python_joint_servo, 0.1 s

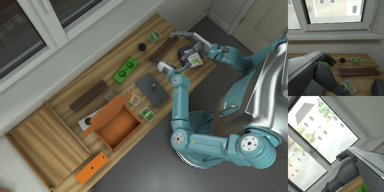R joints 7 4 -36 140 -30 -59 113, 439 -40 455, 68 74 -3, 74 -68 0, 96, tips 15 -12 123, 21 106 124, 4 106 125. L joints 41 12 -72 86 5 -47 99, 478 -96 148, 7 -62 -78, -100 -9 -2, 87, tips 15 4 125, 21 -98 125, 4 -98 125. Torso joints 427. Base. Camera 361 492 1319, 11 -29 -95, -88 -47 4
right.servo_j([0.123, 0.076, -0.635, 2.447, -0.527, -1.025, 1.968])
right.gripper.move(0.096)
right.move_thumb(0.015, -0.012, 0.123)
right.move_index(0.021, 0.106, 0.124)
right.move_middle(0.004, 0.106, 0.125)
left.servo_j([0.715, 0.205, -1.257, 1.500, 0.079, -0.822, 1.721])
left.gripper.move(0.087)
left.move_thumb(0.015, 0.004, 0.125)
left.move_index(0.021, -0.098, 0.125)
left.move_middle(0.004, -0.098, 0.125)
torso.move(0.427)
base.move(0.000, 0.000, 0.000)

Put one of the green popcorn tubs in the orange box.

right.servo_j([0.124, 0.075, -0.637, 2.447, -0.527, -1.025, 1.968])
left.servo_j([0.750, 0.115, -1.273, 1.394, 0.106, -0.842, 1.690])
left.gripper.move(0.088)
left.move_thumb(0.015, 0.005, 0.124)
